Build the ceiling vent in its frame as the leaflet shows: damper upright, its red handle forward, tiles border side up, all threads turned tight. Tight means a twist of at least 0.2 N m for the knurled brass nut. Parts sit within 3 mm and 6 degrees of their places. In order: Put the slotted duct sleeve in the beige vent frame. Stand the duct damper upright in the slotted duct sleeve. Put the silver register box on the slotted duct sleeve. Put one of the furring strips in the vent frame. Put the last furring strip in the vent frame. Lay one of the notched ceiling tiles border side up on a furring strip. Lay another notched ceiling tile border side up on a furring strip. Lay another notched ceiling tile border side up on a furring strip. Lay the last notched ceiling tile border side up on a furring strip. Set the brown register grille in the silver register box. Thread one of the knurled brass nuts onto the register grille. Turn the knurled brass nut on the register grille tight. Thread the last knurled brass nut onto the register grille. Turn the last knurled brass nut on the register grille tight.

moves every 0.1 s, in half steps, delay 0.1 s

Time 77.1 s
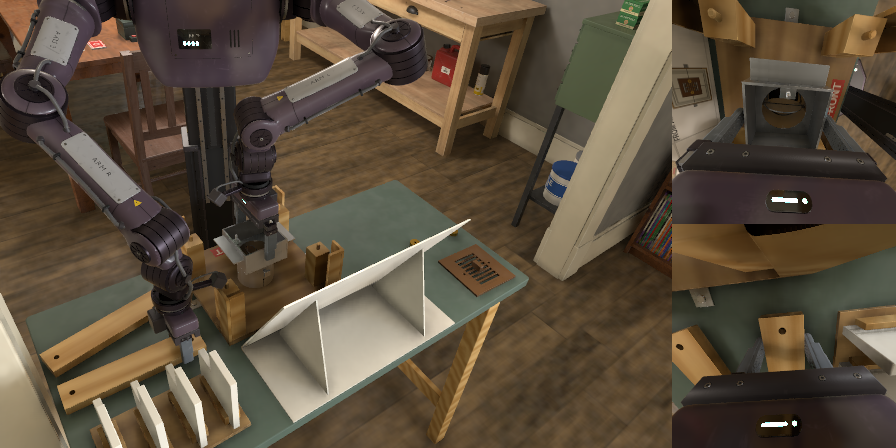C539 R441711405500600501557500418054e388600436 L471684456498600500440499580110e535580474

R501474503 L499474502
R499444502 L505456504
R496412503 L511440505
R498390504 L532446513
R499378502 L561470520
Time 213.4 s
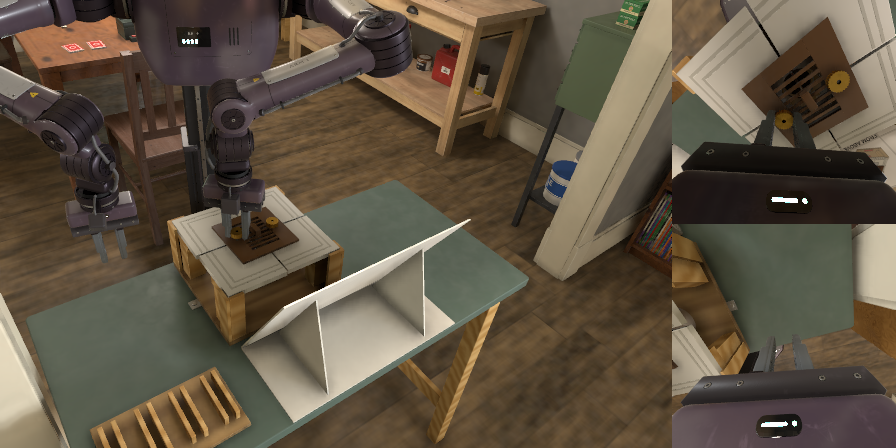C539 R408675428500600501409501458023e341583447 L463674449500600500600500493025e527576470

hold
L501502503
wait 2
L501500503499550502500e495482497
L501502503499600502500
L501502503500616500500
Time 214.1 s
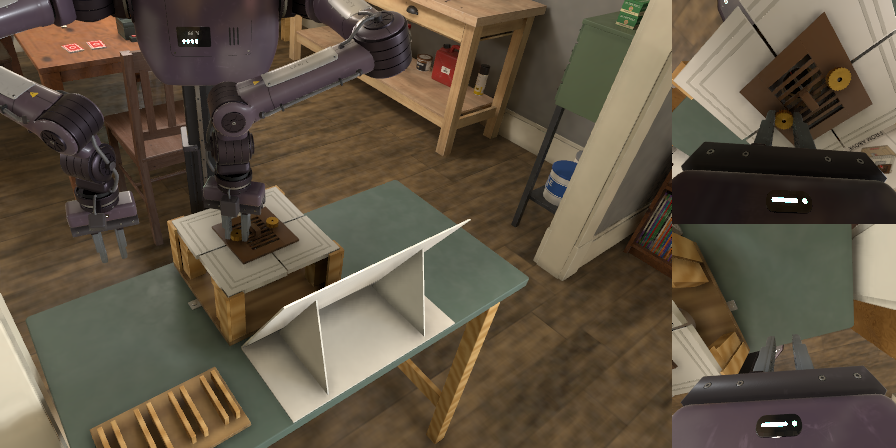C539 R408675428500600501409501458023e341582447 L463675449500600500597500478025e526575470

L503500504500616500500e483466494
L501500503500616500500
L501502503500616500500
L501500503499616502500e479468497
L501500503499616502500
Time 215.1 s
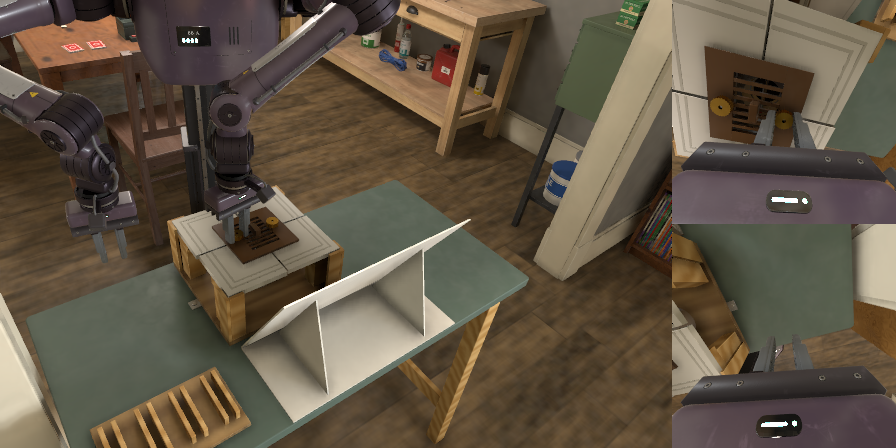C539 R408675428500600500409501458023e341582447 L463675449500600500422500437025e516557468

L501500503500616500500e478480501
L501500503500616500500e485490499
L503500504500616500500e498500499
L503500504500614500500e505508498
L502500505500616500500e501508498
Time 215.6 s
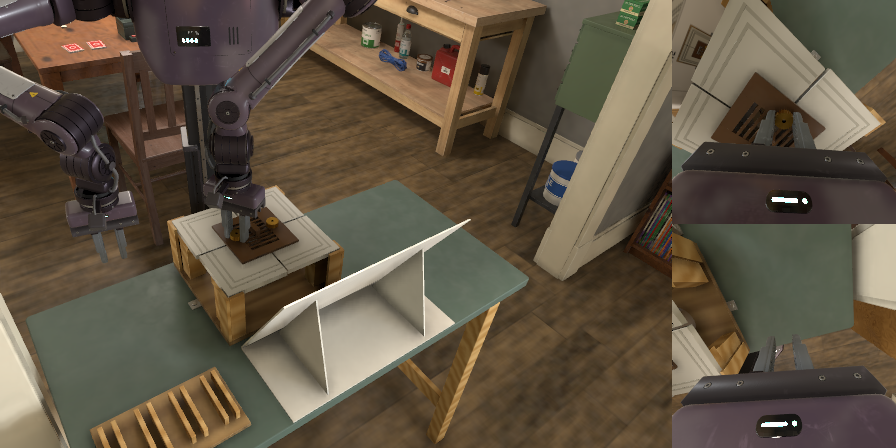C539 R408675428500600501409501458023e341582447 L463676449500600500415500552025e511551468

L500500504500616500500e496502498
L500500504500616500500e496502498
L501500503500616500500e501508498
L503500504500616500500e498502499
L503500504500616500500e494498499
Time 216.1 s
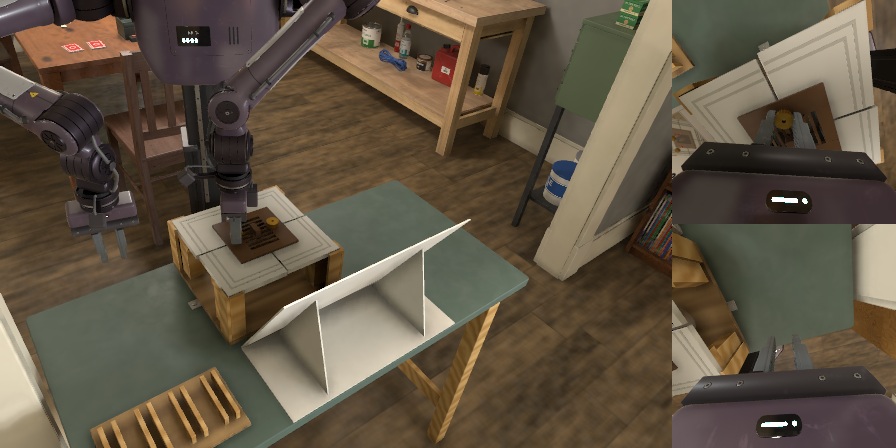C539 R408675428500600501409501458023e341582447 L463676450500600500509500600025e511551468

L503502504500616500500e496504498
L501500503500616500500e489496499
L501500503500608500500
L501500503500566500500
L501500503500522500500
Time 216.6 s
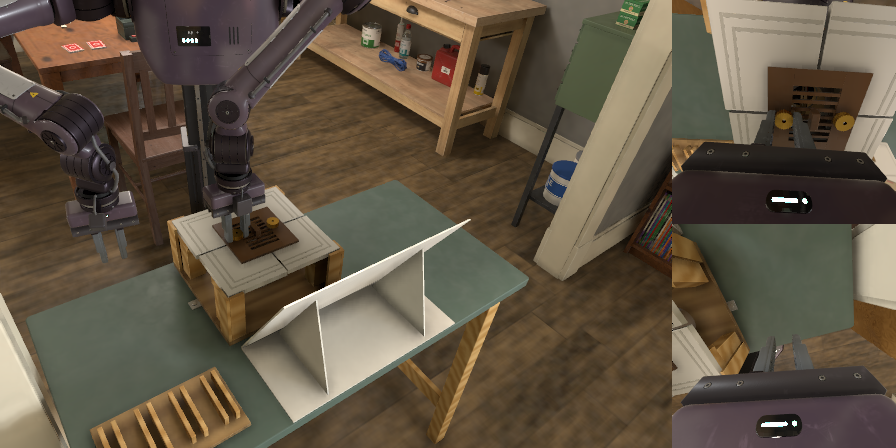C539 R408675428500600501409501458023e341582447 L463676450500600500591500543025e508548468

L501500503500504500500
hold
L501500503500498500512
L501500503500494500500
L501500503500482500500
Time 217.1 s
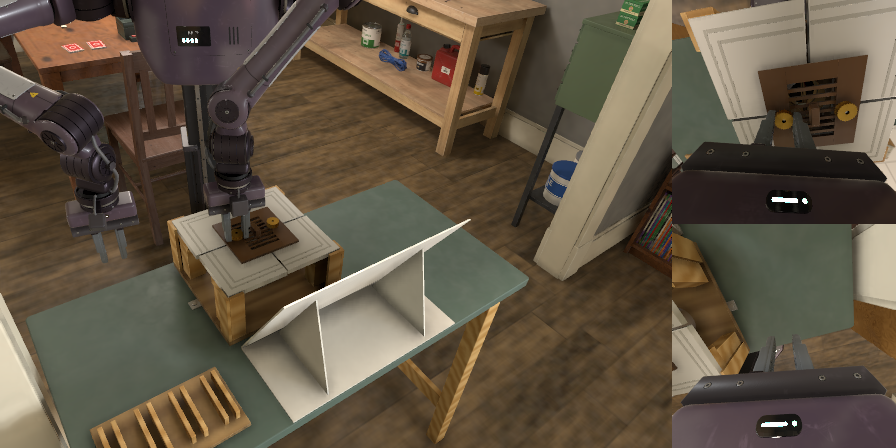C539 R408675428500600501409501458023e341582447 L463676450500600500592500539025e508548468

L501500503500442500500
L501500503500404500500
L504500502500388500500
L504500502500386500500
L501500503500386500500
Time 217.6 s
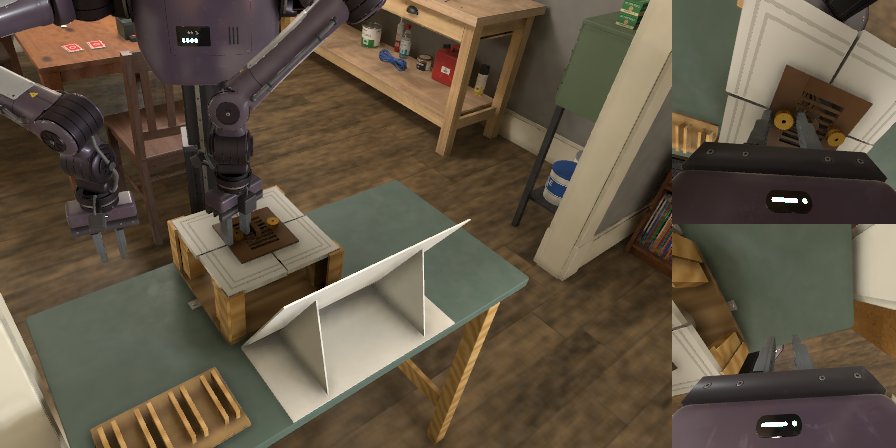C539 R408675428500600501409501458023e341582447 L463676450500600500551500586037e514554468

L501498503500386500500
L501498503500386500500
L501500503500386500500e517532501
L501500503500386500500
L501498503500386500500
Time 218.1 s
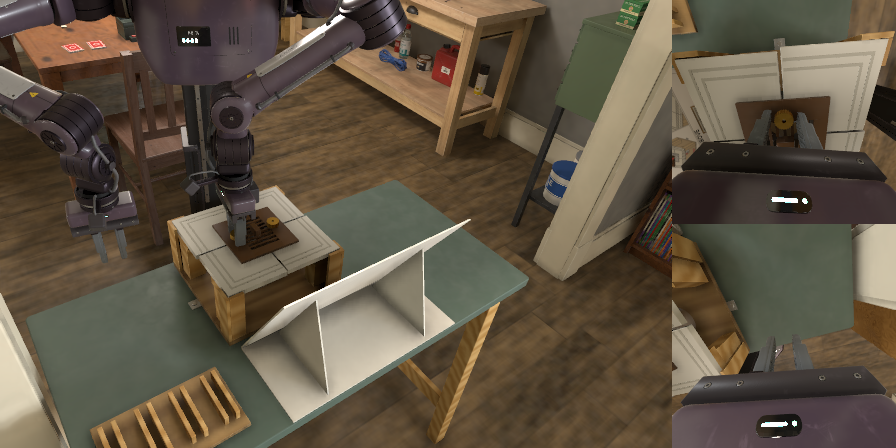C539 R408675428500600501409501458023e341582447 L463676450500600501446499584037e521564468

L501498503500386500500
L501500503501386498500
L501500503501386498500e508530502
L501498503498386499500
L501498503498386499500
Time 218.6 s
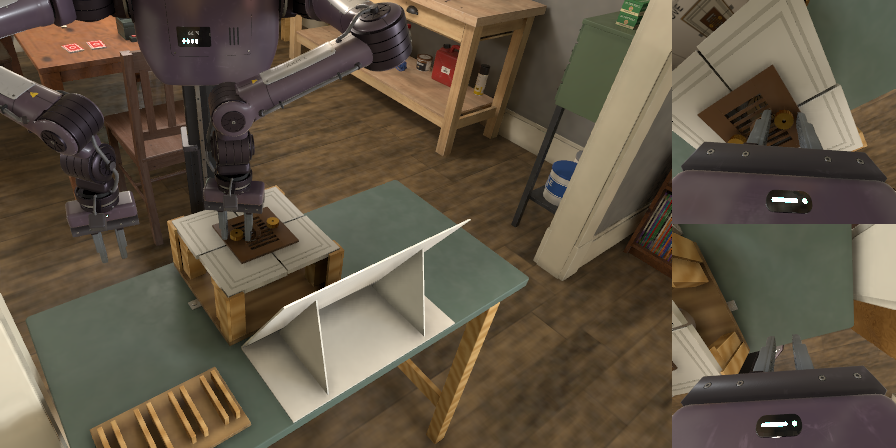C539 R408675428500600501409501458023e341583447 L463676450500600500402500479037e527575470

L501500503500386500500
L501500503500386500500e503524504
L504498502500386500500e500498500
L502498501500386500500e498498499
L501498503500386500500e496498498
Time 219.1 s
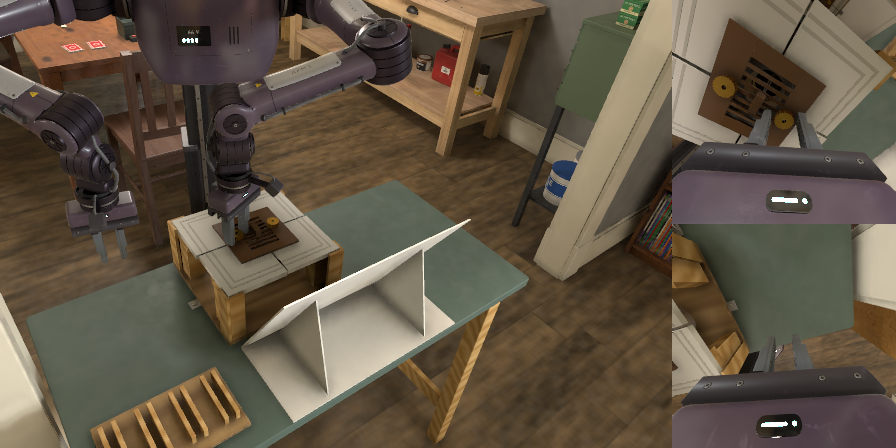C539 R408675428500600500409501458023e341582447 L463676450500600500464500407037e528579470

L501500503500386500500e498502499
L501498503500386500500e496500498
L501498503500386500500e496500498
L501498503500386500500e496498498
L501500503500384500500e502504501
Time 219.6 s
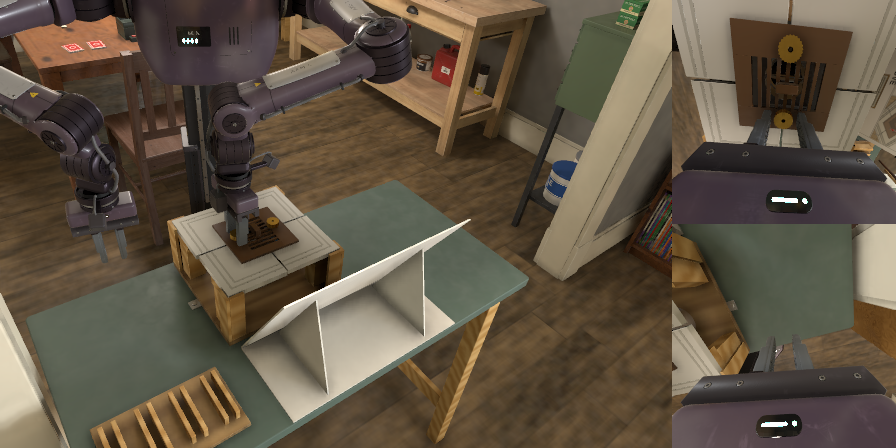C539 R408675428500600501409501458023e341582447 L463676450500600500575500434037e528579470

L501498503500394500500
L503498504500434500500
hold
hold
L500500504
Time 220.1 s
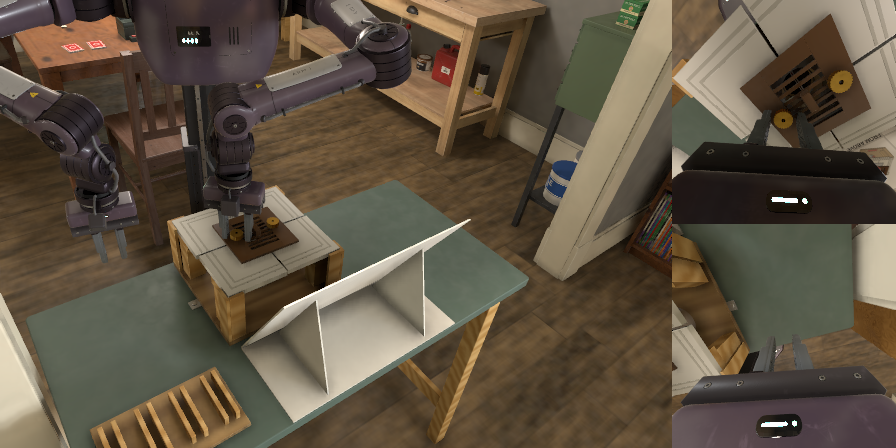C539 R408675428500600501409501458023e341582447 L463675450500600500600500490037e528581471

L500500504500500500500
hold
L501498503500504500487
L501498503500512500500
L502498501500540500500
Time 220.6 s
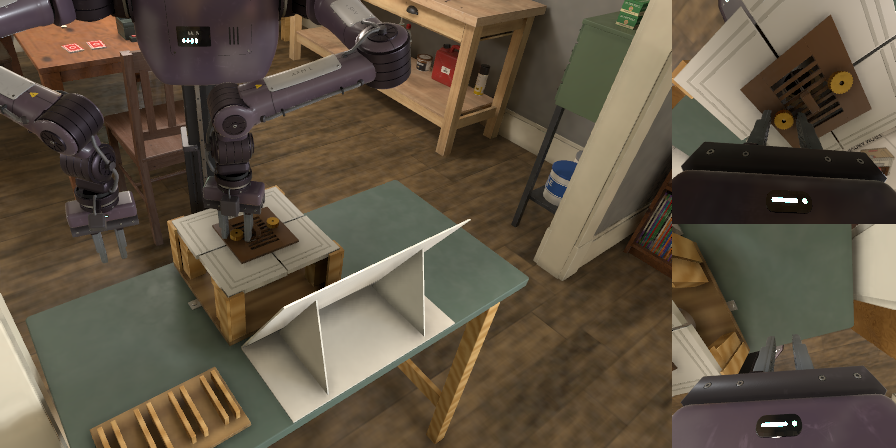C539 R408675428500600501409501458023e341582447 L463676450500600500599500488037e528581471

L501500503500580500500e494478495
L501500503499604502500
L501498503500612500500
L501498503500614500497e486466491
L502498501499614502500
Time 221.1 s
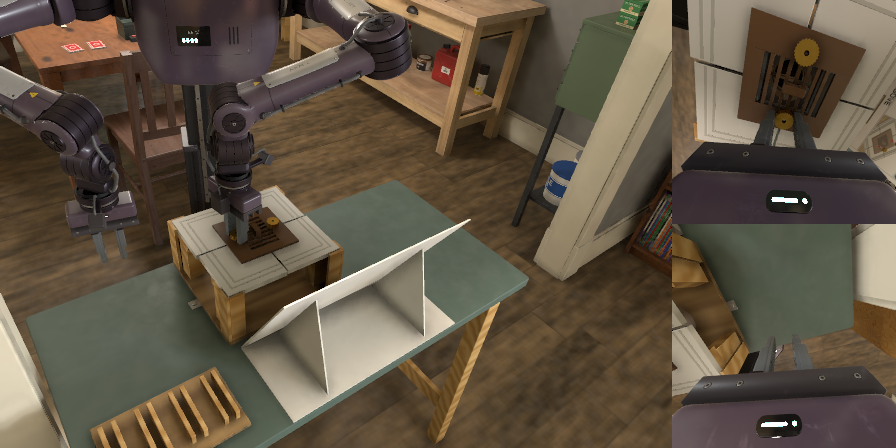C539 R408675428500600501409501458023e341582447 L463676450500600500565500424025e527576470

L502498501500614500500
L501498503500614500500e483466494
L501498503499614502500
L501498503500614500500
L503498504498614499500e478466496
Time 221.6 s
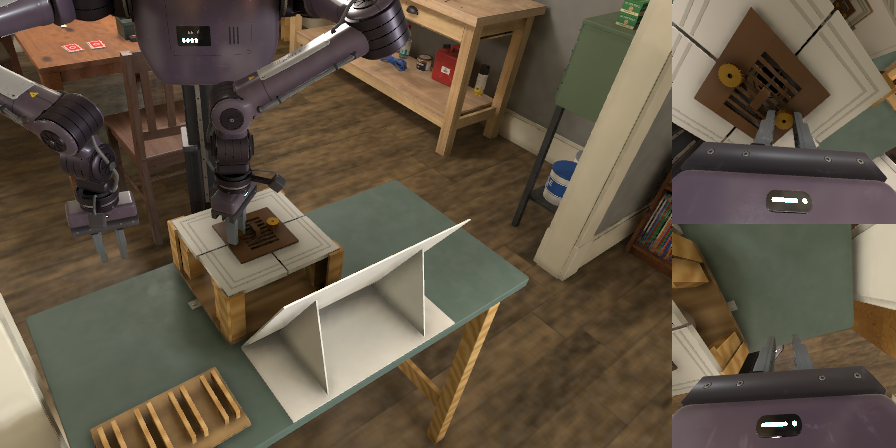C539 R408675428500600501409501458023e341582447 L463676450500600500452500412025e522565468

L503498504499614502500
L501498503500614500500
L501498503500614500500e468462498
L502498501499614502500
L502498501499614502500
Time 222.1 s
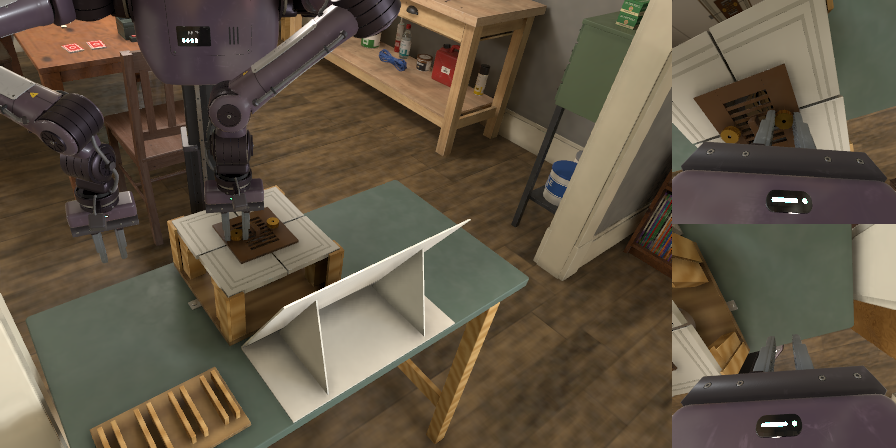C539 R408675428500600501409501458023e341582447 L463676450500600500400500503025e515555468

L501498503500614500500e478478501
L503498504498614499500e485488499
L503498504500614500500e498500499
L501498503500614500500e503504499
L501498503500614500500e498500499
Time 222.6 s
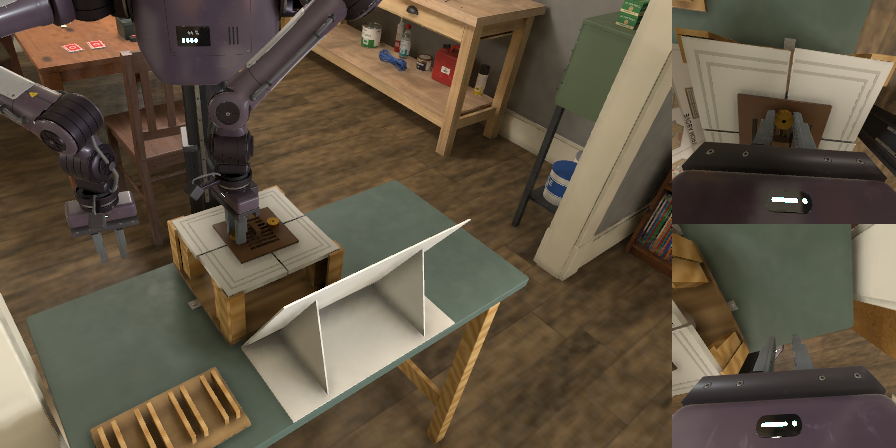C539 R408675428500600501409501458023e341582447 L463676450500600501457500590025e512552468

L501498503500614500500e494498499
L501498503500614500500e496498500
L501498503500614500500e491494500
L502498501500614500500
L502498501502614501500
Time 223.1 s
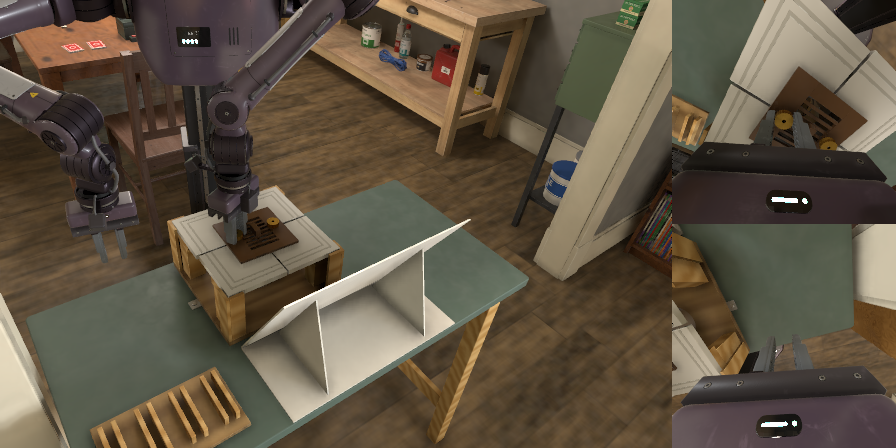C539 R408675428500600501409501458023e341582447 L463676450501600500561500579025e509549468

L502498501500588500500
L501498503500540500500
hold
L503498504500500500500
hold
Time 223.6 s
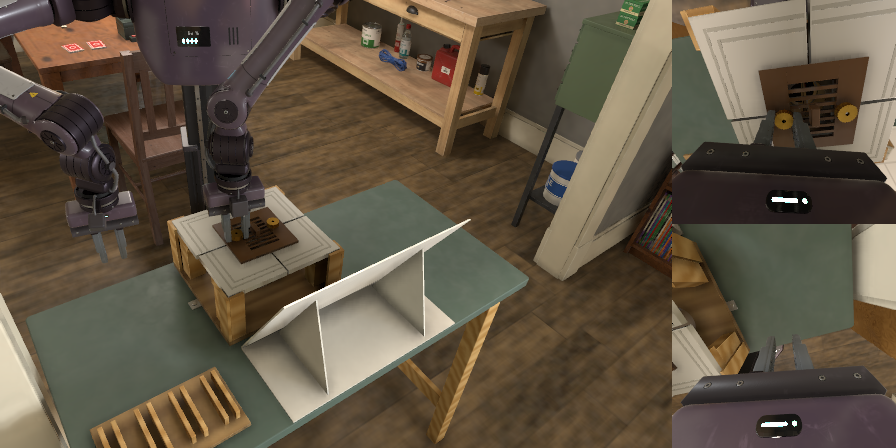C539 R408675428500600501409501458023e341582447 L463676450500600500592500539025e505546468

L503498504500496500511
L501498503500492500500
L501498503500466500500
L501498503500422500500
L501498503500394500500
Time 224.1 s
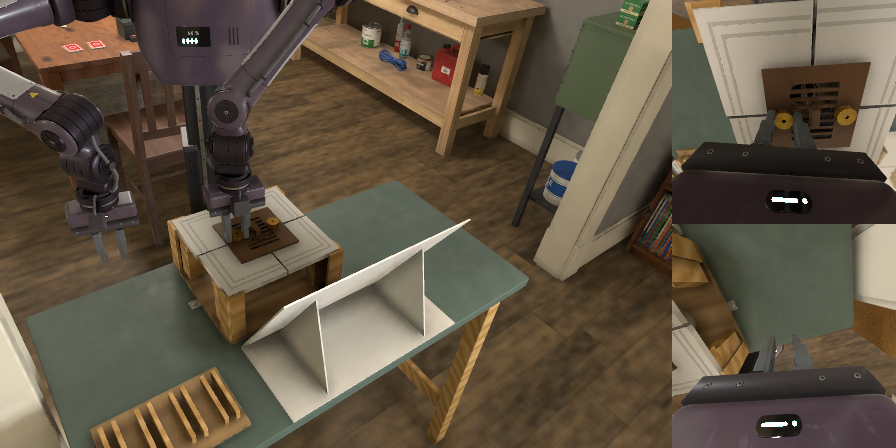C539 R408675428500600501409501458023e341582447 L463676450500600500586499550030e506547468

L501500503500388500500
L502500501498386499500
L501498503498386499500
L501498503500386500500
L501498503500386500500e524532500
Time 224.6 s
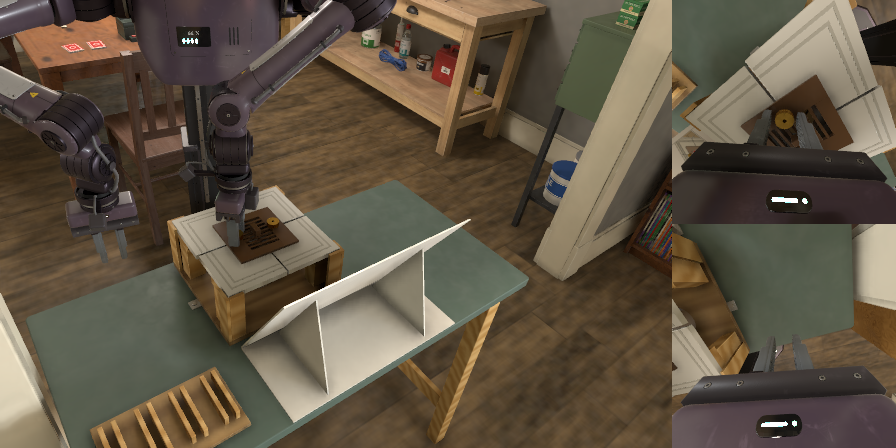C539 R408675428500600501409501458023e341582447 L463676450500600500487500599036e518559468

L503500504500388500500
L501500503498388499500
L501500503498386499500
L501498503500386500500e518534504
L501498503500386500500
